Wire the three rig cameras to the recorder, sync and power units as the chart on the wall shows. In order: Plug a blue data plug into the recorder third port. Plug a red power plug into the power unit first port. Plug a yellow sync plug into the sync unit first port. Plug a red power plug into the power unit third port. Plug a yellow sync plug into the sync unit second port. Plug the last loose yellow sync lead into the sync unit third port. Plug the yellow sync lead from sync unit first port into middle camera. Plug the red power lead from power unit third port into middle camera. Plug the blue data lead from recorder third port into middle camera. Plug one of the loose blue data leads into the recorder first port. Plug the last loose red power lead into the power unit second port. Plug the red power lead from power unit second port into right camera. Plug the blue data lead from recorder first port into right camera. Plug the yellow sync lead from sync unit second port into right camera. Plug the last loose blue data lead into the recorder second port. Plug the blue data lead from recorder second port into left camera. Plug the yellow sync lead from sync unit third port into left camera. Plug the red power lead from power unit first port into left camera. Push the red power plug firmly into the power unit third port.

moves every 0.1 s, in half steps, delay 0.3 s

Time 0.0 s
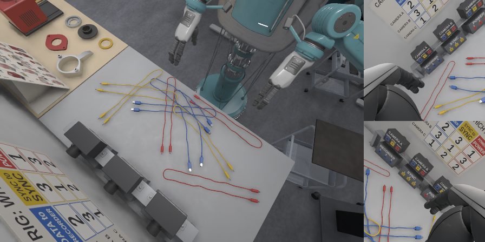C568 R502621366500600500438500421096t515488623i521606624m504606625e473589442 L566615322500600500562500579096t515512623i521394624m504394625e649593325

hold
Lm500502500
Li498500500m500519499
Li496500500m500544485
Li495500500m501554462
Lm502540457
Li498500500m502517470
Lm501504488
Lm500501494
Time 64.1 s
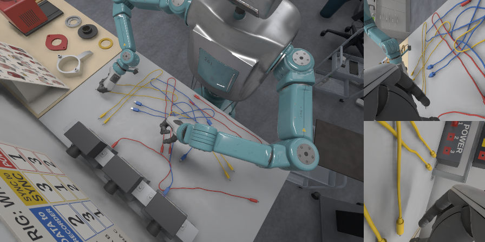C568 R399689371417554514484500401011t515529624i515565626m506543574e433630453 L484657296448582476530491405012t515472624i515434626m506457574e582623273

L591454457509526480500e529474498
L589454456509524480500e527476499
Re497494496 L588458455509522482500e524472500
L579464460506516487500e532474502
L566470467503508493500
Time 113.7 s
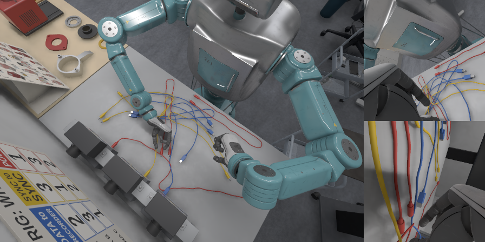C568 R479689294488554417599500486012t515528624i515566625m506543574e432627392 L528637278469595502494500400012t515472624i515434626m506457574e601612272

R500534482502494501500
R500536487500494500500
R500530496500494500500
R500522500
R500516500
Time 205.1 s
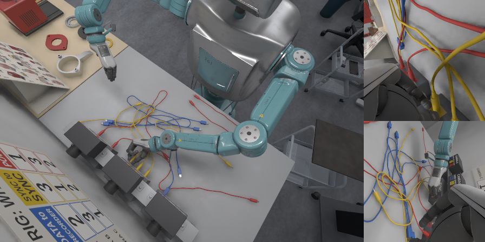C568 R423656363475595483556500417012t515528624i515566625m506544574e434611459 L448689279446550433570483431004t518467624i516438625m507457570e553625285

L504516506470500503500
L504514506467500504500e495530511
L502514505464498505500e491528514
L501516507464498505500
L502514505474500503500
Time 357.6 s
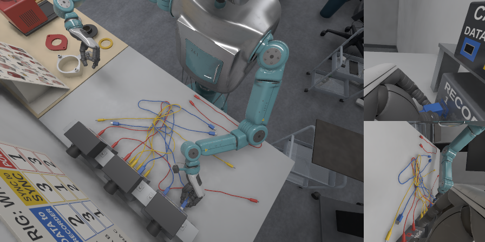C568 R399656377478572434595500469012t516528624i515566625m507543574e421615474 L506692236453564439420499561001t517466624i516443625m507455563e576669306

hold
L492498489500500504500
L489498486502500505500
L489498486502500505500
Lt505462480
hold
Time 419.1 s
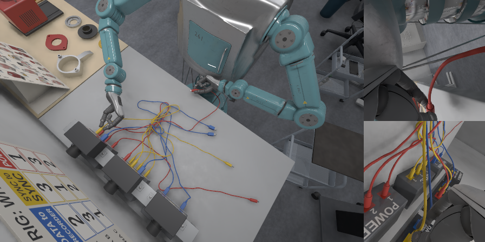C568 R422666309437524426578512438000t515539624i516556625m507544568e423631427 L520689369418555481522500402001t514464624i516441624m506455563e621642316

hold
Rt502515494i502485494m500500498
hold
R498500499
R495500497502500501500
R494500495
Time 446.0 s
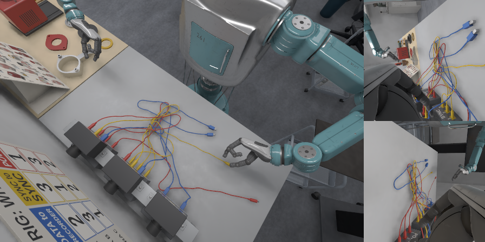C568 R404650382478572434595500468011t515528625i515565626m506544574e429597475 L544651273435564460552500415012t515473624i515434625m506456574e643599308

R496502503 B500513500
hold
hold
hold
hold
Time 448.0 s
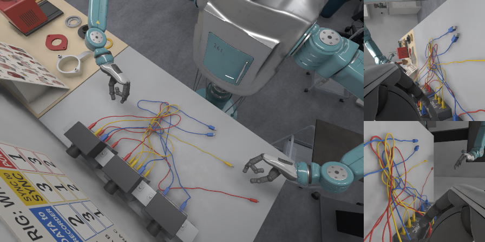C568 R438657334475574438592498461013t515527624i515566626m506544574e434592436 L559651261434564460552500415012t515473624i515434625m506456574e657599297

R596520448510538485500
R596522451509538486500e550468371
R600522452509536486500e550492386
R602524458511536485500e548516399
R603524460511536485500e545534410
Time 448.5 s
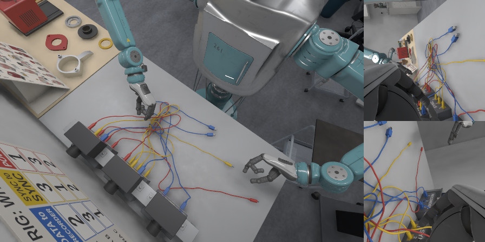C568 R463662319469584455573491432013t515527624i515566626m506544574e439574404 L559651261434564460552500415012t515473624i515434625m506456574e657599297

R603526465510536485500e540558421
R606528468510536485500e538578429
R605530475510536485500e538592438
R604532481510536485500e546598444
R603536489510536483500e561590445
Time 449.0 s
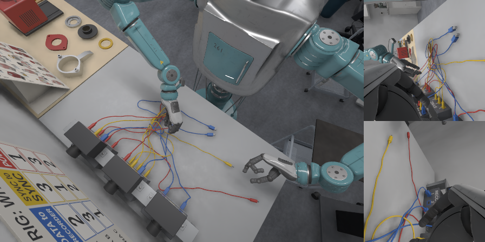C568 R491669308468591474545490411013t515527624i515566626m506544574e452579377 L559651261434564460552500415012t515473624i515434625m506456574e657599297

R602538495510536485500e570584451
R596540508509534486500e564600468
R586540523507532486500e556614489
R565538531504522491500e542598504
R544530530502510496500e529570509
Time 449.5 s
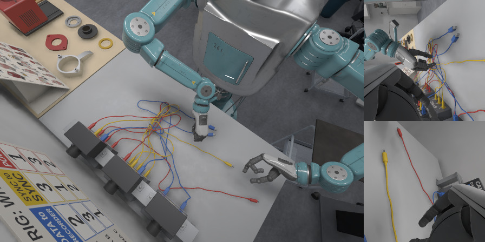C568 R519678304476597493512496401013t515527624i515566626m506544574e466603362 L559651261434564460552500415012t515473624i515434625m506456574e657599297

R522518519e514536509
hold
hold
hold
hold
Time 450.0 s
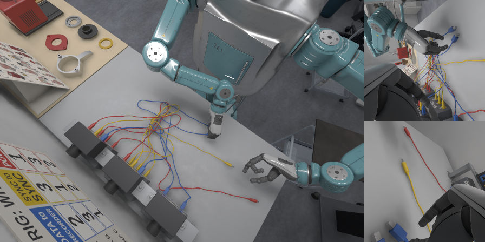C568 R534687311483598501495500400013t515527624i515566626m506544574e476624361 L559651261434564460552500415012t515473624i515434625m506456574e657599297

hold
R515520501e514532507
R527538499500498500500e528560516
R521540501e525556518
R506532501500498500500e512536517
R500522500e505524513
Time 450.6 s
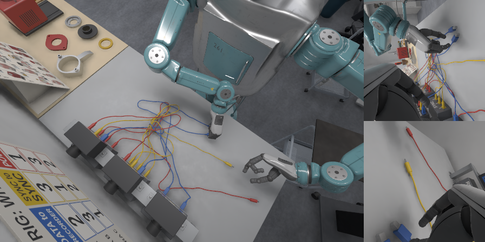C568 R536690311483599501496500400013t515527624i515566626m506544574e477627362 L559651261434564460552500415012t515473624i515434625m506456574e657599297

R500514500e504520511
R500506500
hold
hold
hold
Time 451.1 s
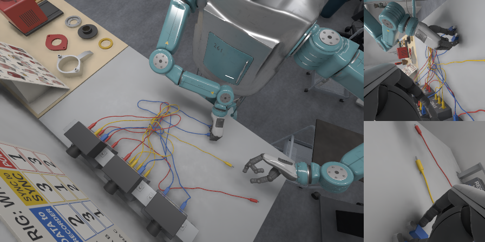C568 R538696311483598501497500400013t515527624i515566626m506544574e481637366 L559651261434564460552500415012t515473624i515434625m506456574e657599297

Rt500506500i500494500
hold
Ri500494500
Rt500505500i501494500
Rt500503500
Rt501509497i502490496m500500499
R500502500t502518493i503482492m500500497
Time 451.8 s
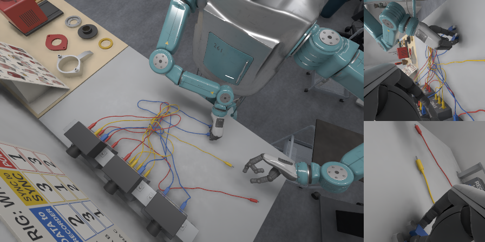C568 R538696311483598500497500400005t515532625i515561626m506544574e481637366 L559651261434564460552500415012t515473624i515434625m506456574e657599297

Rt503525490i504476489
Rt503524490i504477490m500500497
Rt503524490m500500497
Rm500500497
Rm500500497
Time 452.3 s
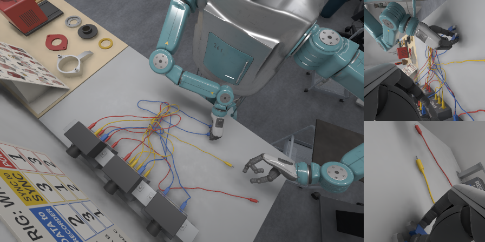C568 R538696311483598500497500400002t515534624i516558625m506544572e481637366 L559651261434564460552500415012t515473624i515434625m506456574e657599297

hold
Ri503476489m500500497
hold
Rt504523491m500500497e502510505
R500498500
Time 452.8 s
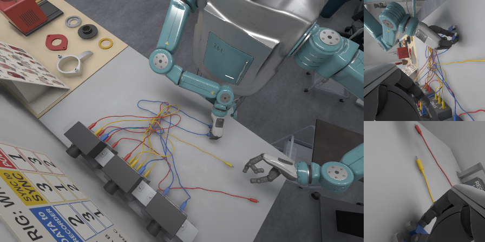C568 R538696311483598500497500400001t515535624i517558625m506544567e481637366 L559651261434564460552500415012t515473624i515434625m506456574e657599297

R500494500e502514510
R500488500m500501498e502514510
R500480500e501510507
R500470500e502506505
R500464500e504508506
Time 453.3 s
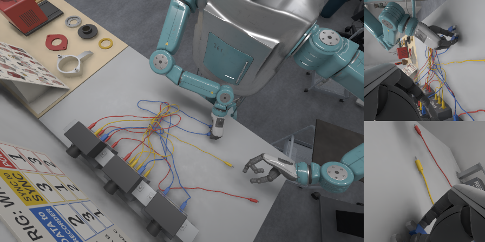C568 R538696311483598500497500400001t515535624i516558625m506544564e481639368 L559651261434564460552500415012t515473624i515434625m506456574e657599297

R500468500e505510504
hold
hold
hold
hold
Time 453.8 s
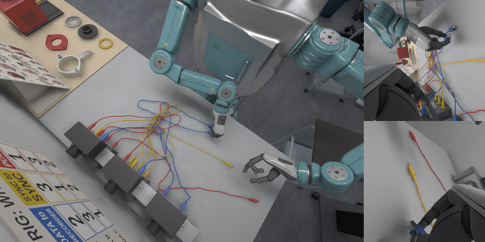C568 R538688311483598500497500400002t515535624i516558625m506545562e482642369 L559651261434564460552500415012t515473624i515434625m506456574e657599297

R495490497501506498500t505533484i507467483m500500501 Lt500502501i500499500
R487480494503514495500t506537480i508464479
R482478491505526489500t506538480i508463478 Li500499500
R477482492508536484500
R476486491509546480500e502494496
R472486489510552478500m500500499e492474485
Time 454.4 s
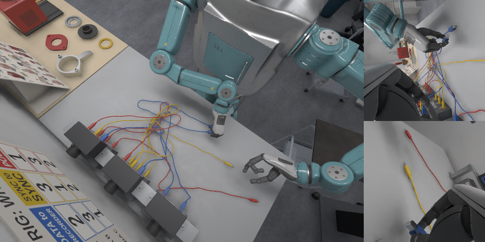C568 R537686311485599502492501400001t515535624i516558625m507545563e482642369 L559651261434564460552500415014t515474625i515433625m506456574e657599297

R468484487510554478500e483460479
R468486489512556479500e479458479 L496502498
R467486491511556477500e477456483 L478502496
R467488491511556477500e476456486 L455506496
R465488490511556477500e475456488 L434512517
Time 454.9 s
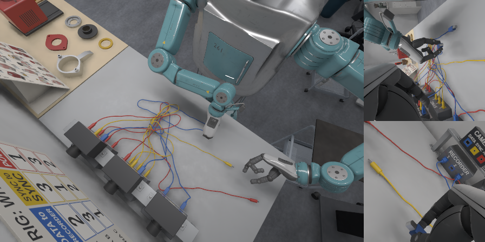C568 R531682308506599513454514413001t515535624i516558625m507545562e480638367 L559651261434564460552500415015t515475625i515433625m506456574e657599297

R466490488511556477500e476456491 L423520545
R467488491511556477500e474456494 L421522569
R467488491511556477500e476468500 L428522577501498503500
R467490491511556477500e481490507 L443520568508494511500
R469492492510554478500 L460516556517490521500
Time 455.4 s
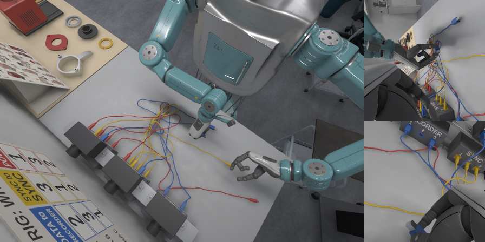C568 R523678306534593512422535449001t515535624i516558625m507545562e474626364 L546654265434564460552500415015t515475625i515433625m506456574e650600290

R478494496508542484500 L474512541518488522500
R486496498505530489500 L481510531516488518500
R486496498506524492500 L484508525515490516500
R486498498504522491500 L484508525513492515500
R488498497504520491500 L484508525513492515500
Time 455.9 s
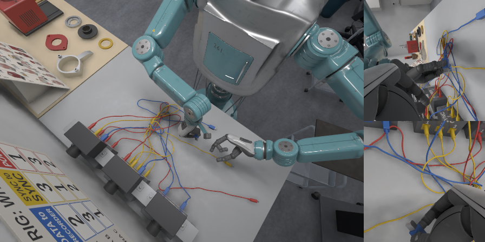C568 R516675303555584498417555493001t515535624i516558625m507545562e469624365 L532658281430560461557514419015t515475625i515433625m506456574e644605287

R490496498504520491500 L482510529514490518500
R488496497504522491500 L482510529514490518500
R488498497504522491500 L484510530514488518500
R487498498504520491500 L484510530514488518500
R487496498504520491500 L484512530516488518500
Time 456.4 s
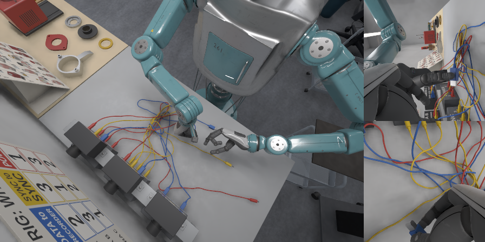C568 R513674302561579490422561512001t515535624i516558625m507545562e468625367 L528660288425554462560532427015t515475625i515433625m506456574e645617290

R486496498505528489500 L477514540520486523500
R482494496507536486500 L472520553526482530500e485628621
R478494496506532487500 L474524554524482529500e477620642
R474492494504522491500 L482524547520484523500e475588632
R481494493503512495500 L490516531512490512500e482548584
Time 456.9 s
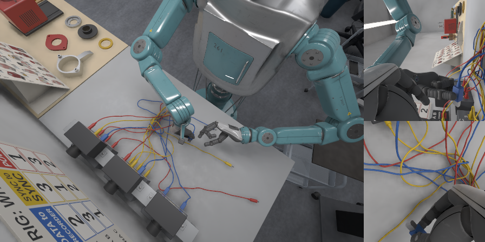C568 R510673301564574481431567528001t515535624i516558625m507545562e466627369 L523663295421548461561550438015t515475625i515433625m506456574e645640304

R491498496 L496508514505496504500e492518536
Le497504505
R500500500500500500500
R500500500
L485506490503504499500
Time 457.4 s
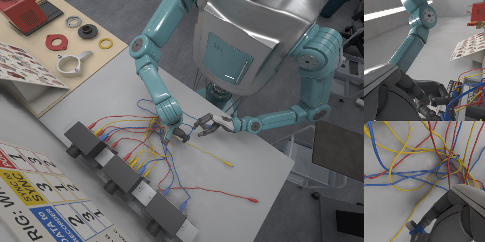C568 R505672299565570470445571544001t515535624i516558625m507545562e465628370 L518667306418539458556570456015t515475625i515433625m506456574e641659330

L466516477504506495500
L460520472504506495500e460508463
L464518478e460514486
L472514489e470514499
L481510493e478510500
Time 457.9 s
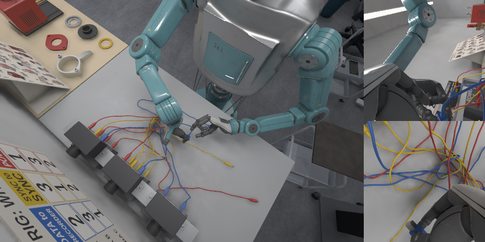C568 R505671299565570470445571544001t515535624i516558625m507545562e465628370 L515669304417540461555571456015t515475625i515433625m506456574e637660326

L489504495e489504499
Le496502498
L500500500
hold
Lt500497500i500501500
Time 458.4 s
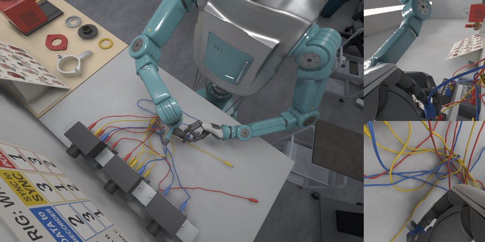C568 R505672299565570470445571544001t515535624i516558625m507545562e465627370 L508672301417542462555571456015t515475625i515433625m506456574e630663324

Lt500493500i500505500
hold
Lt500494500i500505500
Lt500494500i500505500
Lt500499500i500505500
Lt500500499i501506500
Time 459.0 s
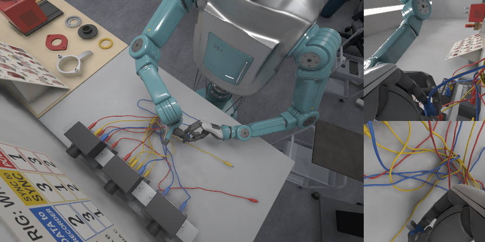C568 R505672299565570470445571544001t515535624i516558625m507545562e465628370 L508672301417542462556571456008t515469625i516436626m506456574e630663324

Lt501489497i502509497
Lt502476491i503519491m500500497
Lt504466485i505528485
L500500500t504467485i506529485m500500497
Lm500500497e499502506
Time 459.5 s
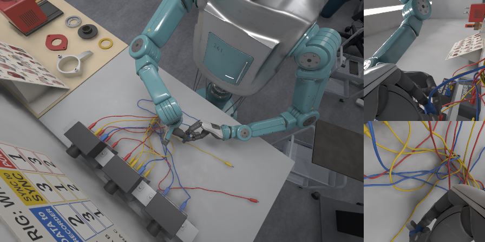C568 R505672299565570470445571544001t515535624i516558625m507545562e465628370 L508672301417542462555571456003t515467625i516441626m506456574e630663324

Lm500500497
Lm500500497
Lm500500497
hold
Lm500500497
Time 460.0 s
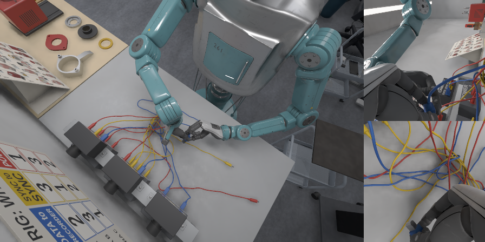C568 R505671299565570470445571544001t515535624i516558625m507545562e465627370 L508672301417542462556571456001t515465624i516442625m507456568e630663325

hold
Lm500500497
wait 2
Rt504526489i505474488 Lt505463481i507534481m500499499
Rt501506498i501493498 Lt506461479i508535479
Rt500499500i500501500 Li508536479
Rt500499500i500501500
Rt500499500i500501500
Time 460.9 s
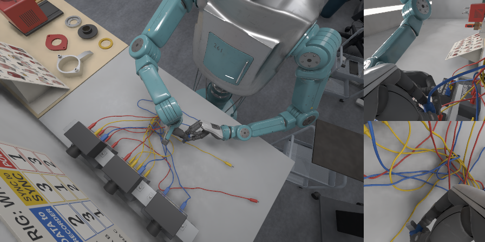C568 R505671299565570470445571544001t515535624i516558625m507545562e465627370 L508672301417542462556571456001t515465624i516442625m507455563e630663325

Rt501498500i500502500
Rt501494500i500506500m500500502
Rt500493500i499507499m500499507
Rt500495500m500499505
Rt500498500i500502500m500499507
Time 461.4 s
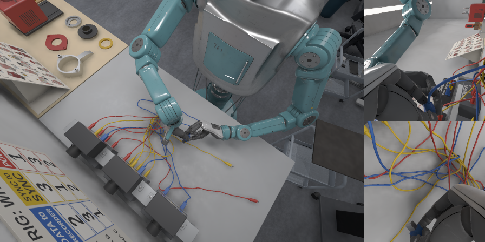C568 R505671299565570470445571544006t515532624i516561626m507545562e465627370 L508672301417542462556571456001t515464624i516442625m507455563e630663325

Rm500500505
R495494502m500500505
R488488503t500501500
R477478507
R470472508498498499500e475482510 L501502494
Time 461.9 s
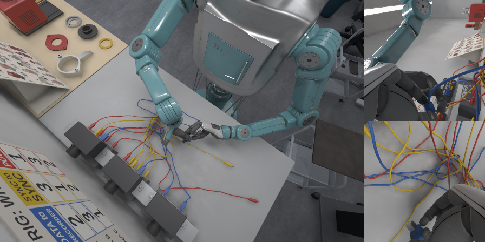C568 R505672299565570470445571544015t515526624i515568625m507543571e465627370 L508672301417542462556571456001t515464624i516441625m507455563e630663325

R464470511496492498500 L508504475
R465474512492482498500 L512510452498500499500
R471480510486468498500 L509518429497500496500
R474486508479456497500 L504524418494500493500
R474488508478448496500 L497524417486500482500
